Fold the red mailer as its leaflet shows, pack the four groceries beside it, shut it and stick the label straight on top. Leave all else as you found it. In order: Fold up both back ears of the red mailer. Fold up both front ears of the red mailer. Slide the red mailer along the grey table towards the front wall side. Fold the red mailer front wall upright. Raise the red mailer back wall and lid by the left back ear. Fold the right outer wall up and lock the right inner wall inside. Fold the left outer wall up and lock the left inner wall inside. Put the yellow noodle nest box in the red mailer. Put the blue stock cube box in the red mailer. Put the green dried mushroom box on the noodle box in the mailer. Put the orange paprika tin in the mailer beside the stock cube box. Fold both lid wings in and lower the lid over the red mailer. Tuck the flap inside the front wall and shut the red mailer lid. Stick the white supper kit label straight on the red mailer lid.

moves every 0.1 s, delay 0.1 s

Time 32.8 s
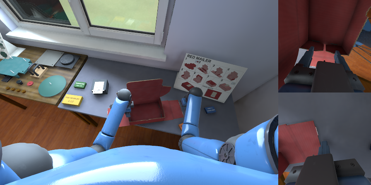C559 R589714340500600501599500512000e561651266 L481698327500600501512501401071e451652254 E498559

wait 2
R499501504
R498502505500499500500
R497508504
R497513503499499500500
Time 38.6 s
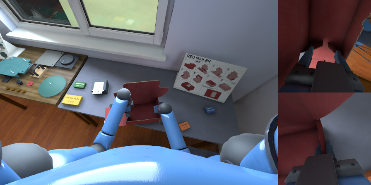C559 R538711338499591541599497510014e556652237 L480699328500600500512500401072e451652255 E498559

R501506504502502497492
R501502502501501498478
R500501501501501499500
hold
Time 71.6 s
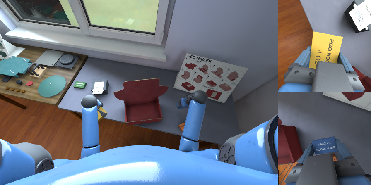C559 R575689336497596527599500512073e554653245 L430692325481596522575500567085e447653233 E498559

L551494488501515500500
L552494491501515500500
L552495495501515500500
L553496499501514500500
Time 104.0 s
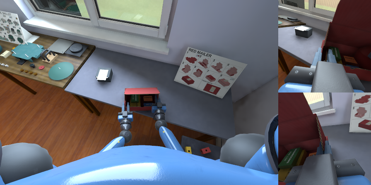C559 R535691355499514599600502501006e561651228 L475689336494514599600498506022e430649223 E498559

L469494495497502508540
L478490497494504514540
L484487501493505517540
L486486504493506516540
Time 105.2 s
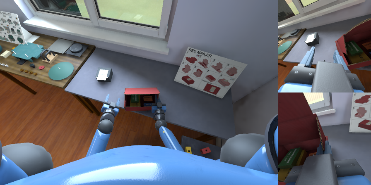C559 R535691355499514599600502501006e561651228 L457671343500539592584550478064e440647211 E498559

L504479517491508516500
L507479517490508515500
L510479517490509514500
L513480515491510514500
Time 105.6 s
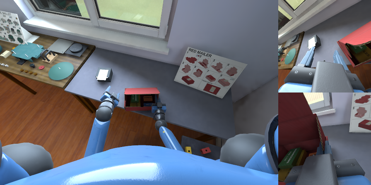C559 R535691355499514599600502501006e561651228 L460662351501552585567563460064e443651225 E498559

L516481514491510514500
L519481512491509514500
L524482510491509514500
L529484507491510514500
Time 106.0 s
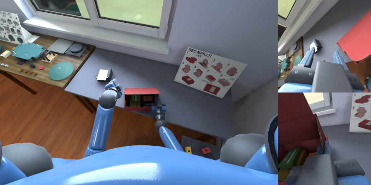C559 R535691355499514599600502501006e561651228 L469654356501563577545569443064e447653243 E498559

L532486504491511513500
L537488500491511513500
L542490497491512513500
L546493492491512512500
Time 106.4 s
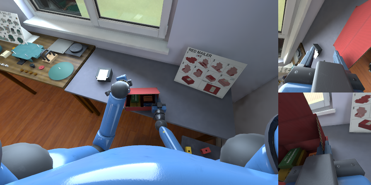C559 R535691355499514599600502501006e561651228 L485648356499573568520567428064e455651258 E498559

L549495488492512511500
L538503482494509508500
L517514477496504504500
L503525476495501501500
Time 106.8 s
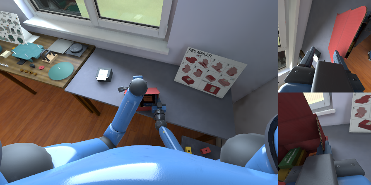C559 R534691355498514599600502501006e561651228 L500650349498579561502561421064e461650261 E498559

L499529481494500499500
L499529488493500499500
L500526495494500500500
L500517498496500500500
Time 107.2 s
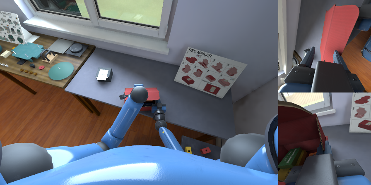C559 R535691355499513599600502501006e561651228 L500661343498584554503554416063e459651257 E498559

hold
hold
R502500500498501500516
hold
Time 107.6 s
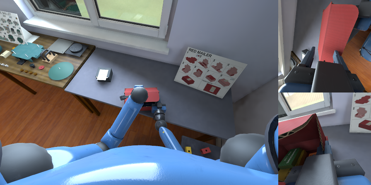C559 R535691355499513599600502501006e561651228 L500663343498585553503553415063e458651256 E498559

hold
R501502501499500500500
hold
hold
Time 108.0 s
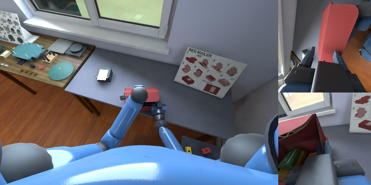C559 R534691355498513599600502501006e561651228 L500663343498585553503553415063e458651256 E498559

hold
R501501500
hold
R501499490
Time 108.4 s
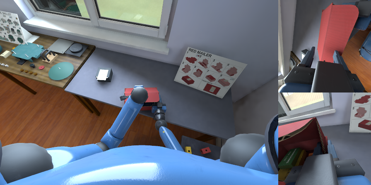C559 R535691355499514599600502501022e561651228 L500663343498585553503553415064e458651257 E498559

R500497475
R500496466
R501495464
R509495473
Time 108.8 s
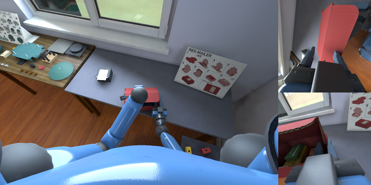C559 R535690342499514599600502501022e568648219 L500663343498585553502553415064e458651257 E498559

R520497488
R528498497
R527498499499501500500
R519497501496503500500
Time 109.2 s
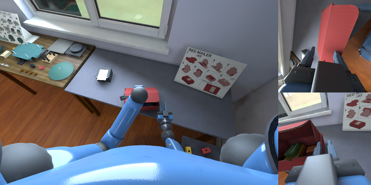C559 R545689338499515599600502501022e563645210 L500663343498585552502553415064e458651257 E498559

R511495504495504500500
R508494505494505500500
R508494505494505500500
R508494505494505500500
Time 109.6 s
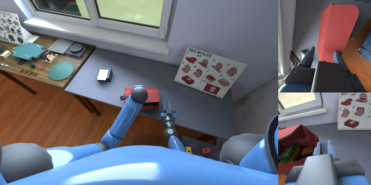C559 R550686340506523597600502494022e562645210 L500663343498585552502553415064e458651257 E498559

R509494506493505501500
R509494506492505501500
R510493506491506501500
R511492508489507501500
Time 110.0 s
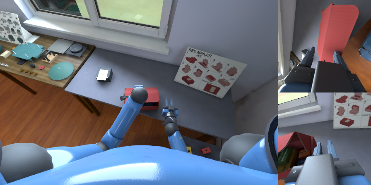C559 R554683342513534593599503485022e561646211 L500663343498585552502553415064e458651257 E498559

R513491512487508502500
R514490515485509503500
R513491516484509504500
R511491517483509504500
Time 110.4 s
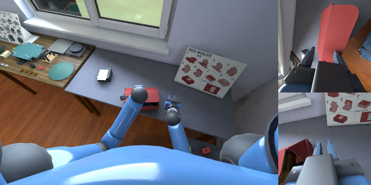C559 R560679348522553582596502472022e558649221 L500663343498585553502553415064e458651257 E498559

R510492519483509504500
R508493520483508505500
R505495521483507506500
R502497522483506506500
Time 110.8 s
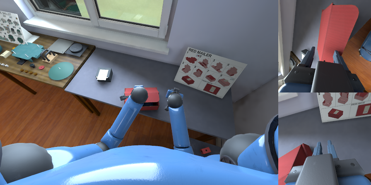C559 R563676356526571565592501462022e555653237 L500663343498585552502552415064e458651257 E498559

R499498523483506507500
R494500525483504507500
R489503526483502508500
R484507527483500508540
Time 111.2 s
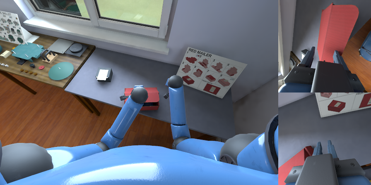C559 R562676366522588543590500456022e553651263 L500663343498585552502552415064e458651257 E498559

R478510527483497508540
R471513525484494508540
R465516523485491507540
R460519519487489506540
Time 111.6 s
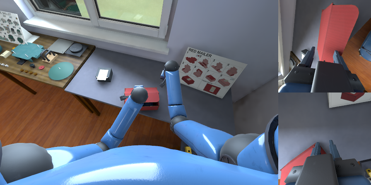C559 R549682379507598517593500463046e551641291 L500663343498585552502552415064e458651257 E498559

R457521515489487505540
R455523510490485503529
R455524506492483502500
R455524503493482501500
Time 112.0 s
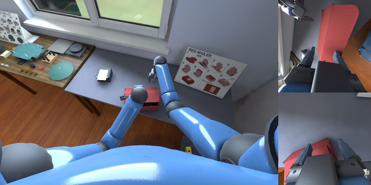C559 R529692384500600503599500484090e544632304 L500663343498585552502552415064e458651257 E498559

R455524499494482500500
R466521494496486500500
R485516488
R498510489 L499505502
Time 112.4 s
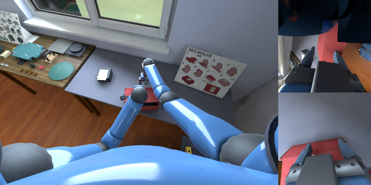C559 R516700381501600496600499504090e537626308 L501663343498585552503552415064e459651256 E498559

R501505494 L500513501500500500500
L500521502499500500500
L499528505498499499500
L499531510498499499500
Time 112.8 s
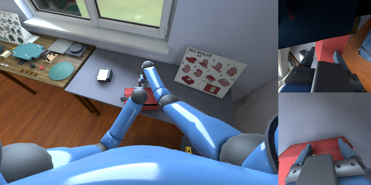C559 R515701381500600497600500503090e537627307 L500671343498587550503550413064e457651255 E498559

R501501498 L499531514497500500500
L499529512498500500500
L499526504
L500525497
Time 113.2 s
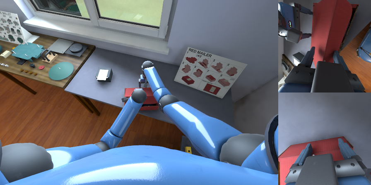C559 R515702380500600497600500503090e537628307 L500683346499588547503547412064e456651255 E498559

L500524496
L500520496497500500500
L500513495489500500500
L500507495484500499500
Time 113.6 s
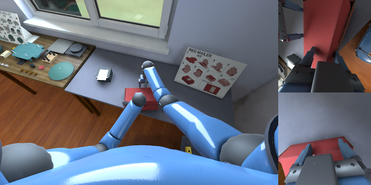C559 R516701381500600497600500503090e537628307 L501691344499592540503540408064e457651256 E498559

L500506495482500499500
L500507495482500499500
L500509495484500500500
L500510496488500500500
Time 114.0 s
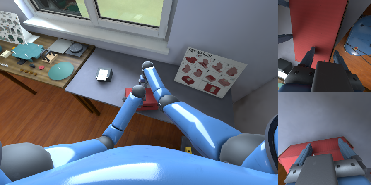C559 R516702380500600497600500503090e537628306 L501694342499599516503516401064e460649264 E498559

L500511496
L499510497
L499508498
L499505499
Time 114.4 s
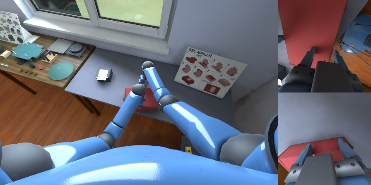C559 R516702380500600496600500503090e537628307 L500698341500599512503512401064e461649265 E498559

hold
hold
hold
R500493503 L500495499
R500484505 L499487499
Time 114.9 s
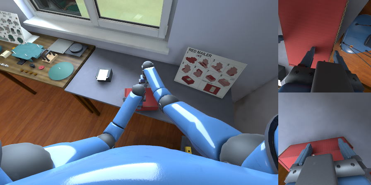C559 R516702380500600496600500503090e537628307 L500698341500599512503512401064e460649265 E498559

R500471504 L500477501
R500463501 L497474500
R500475500 L481482499
R500492499 L463494498
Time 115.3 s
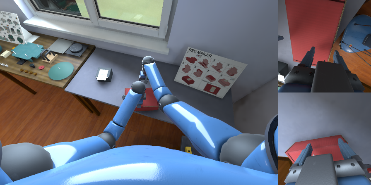C559 R516689382500600497600500503090e537628306 L499689341500599511503511401064e460649266 E498559

L455500499
R499500500 L457501499499500500500
L473500499
hold
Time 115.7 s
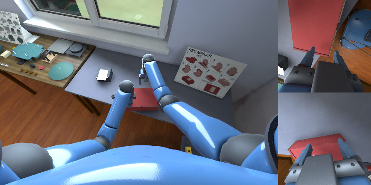C559 R516688381500600496600500503090e538628307 L481688340500599510503510401064e454650261 E498559

hold
hold
hold
hold
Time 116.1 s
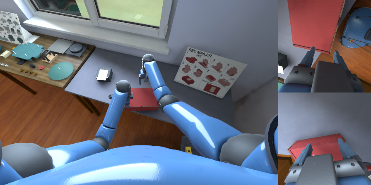C559 R515688381500600496600500503090e537628307 L480688340500599510503510401064e454651261 E498559

L499501500
hold
hold
hold
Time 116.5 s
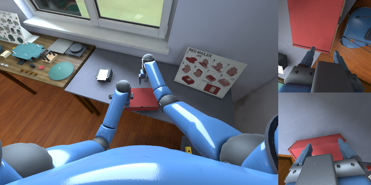C559 R516688381500600496600500503090e537628307 L480688340500599510503510401064e454651261 E498559

B501502501
B506507504
B512514509
B518521514
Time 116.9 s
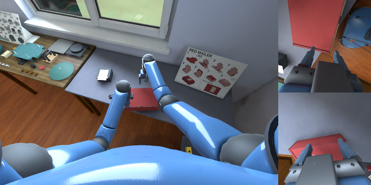C559 R515688382500600496600500503090e536628307 L480688340500599511503511401064e453651262 E498559

B523527518
B527531521
B530534523
B531536524
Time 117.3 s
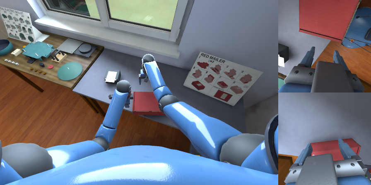C559 R516688381500600496600500503090e537628306 L480689340500599510503510401064e454651261 E498559

B530536524
B529535523
B527532521
B523527518
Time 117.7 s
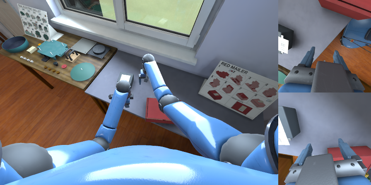C560 R516688381500600496600500503090e535628308 L480689340500599510503510401064e452650262 E498559

B518521515
B513515511
B507508505
hold
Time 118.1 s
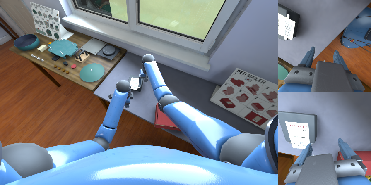C560 R516689381501600496600499503090e538628306 L481689340500599510503510401064e455650261 E498559

hold
hold
hold
hold
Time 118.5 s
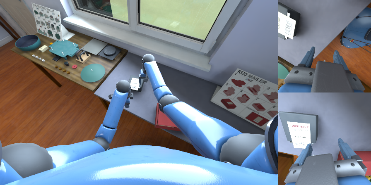C559 R515688382500600496600500503090e537628307 L480688340500599511503511401064e453651262 E498559

hold
hold
hold
hold
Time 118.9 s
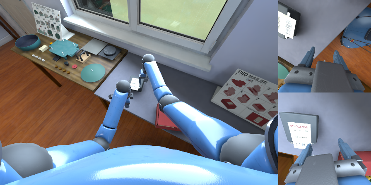C560 R516688381500600496600500503090e538628306 L480689340500599510503510401064e454651261 E498559

E498501
E482502
E452503
E418505
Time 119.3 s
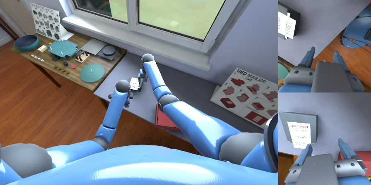C560 R510688382500600496600500507090e534628308 L476688339499599510507510401064e453650260 E495560

E393507
E383508
E392507
E419505
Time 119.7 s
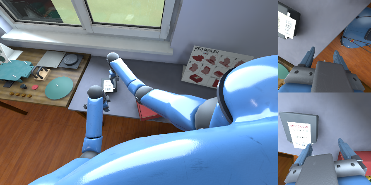C561 R444688371502600497587500550090e498627315 L432688318495599509549510414064e445650236 E470561

hold
hold
hold
hold
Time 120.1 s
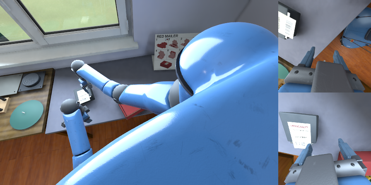C562 R416688356503600497574500567090e481627313 L416688302493599508566510426064e446650225 E458562

hold
hold
hold
R499498497503497500460 L492500492
R498497494507493500460 L483500484
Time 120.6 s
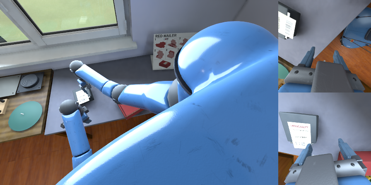C562 R415687355503600499573499569090e480627312 L414688300493599508567510426064e446650223 E457562

R498496490510489499460 L475499476
R497495488513488499500 L470499472
R496495487513487499460 L468500470
R497496488513487499460 L469500471
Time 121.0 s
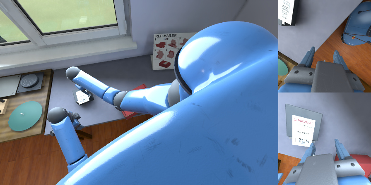C562 R414685351502598517560485579053e483633304 L401688289493599508567510426064e445651218 E457562

R497497489513487499470 L475500477
R497497489513487499500 L482500484
R497497489513487499500 L491499491
R498497489513487499500 L497499497
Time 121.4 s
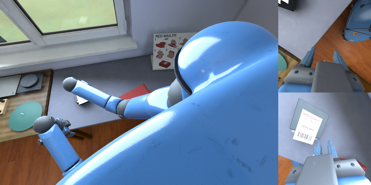C562 R412684346498593536543468584023e487638295 L393688281493599508567510426064e444651216 E457562

R497497489514487500500
R497498488513487500500
R497499488513487499500
R497499489513487499500
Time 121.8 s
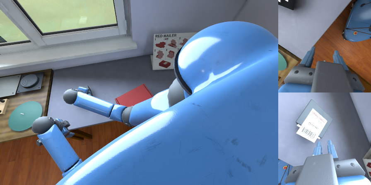C562 R411683341490584553525450583023e493643289 L393688281493599508567510426064e444651216 E457562

R497499489513487499500
R498499489514487499500
R498499490514487500500
R497499490513486500500
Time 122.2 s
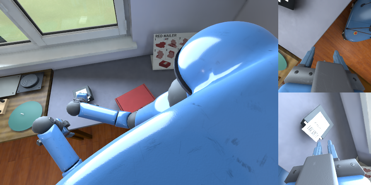C562 R410683336479572566509434574023e501646283 L393688281493599508567510426064e444651216 E457562

R497500490513487499500
R497500490513487499500
R497501490513487500500
R497500490513487500500
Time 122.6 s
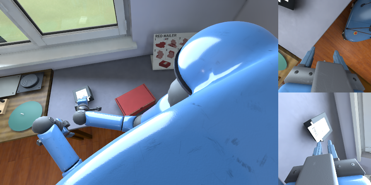C562 R409683332467560573496422562023e506648281 L393688281493599508567510426064e444651216 E457562

R498500490513487500500
R498501491513487499500
R497502492514487499500
R497501492513487500500
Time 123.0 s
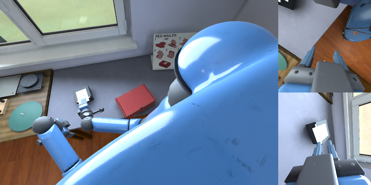C562 R407683328453545576484411543023e514650279 L393688281493599508567510426064e444651216 E457562

R498501493510489500500
R499501495507493500500
R500501498504496500500
hold
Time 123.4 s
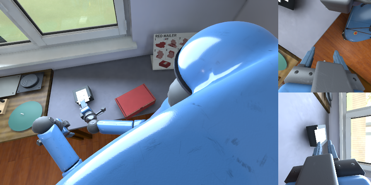C562 R407684325442535574479406527023e519651278 L393688281493599508567510426064e444651216 E457562

R500499500
hold
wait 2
R497512506506501505500
R495525510512501509500
